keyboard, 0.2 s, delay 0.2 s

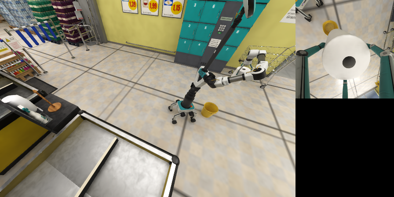R 1317 819 1171, 34 93 12, 88 -36 32, 137, tips 0 -77 201, 62 38 201, -64 39 201. Base. Camera 1980, 0 77 64, 100 0 0

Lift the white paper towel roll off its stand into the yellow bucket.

> d3 f48 w4 q1 x15
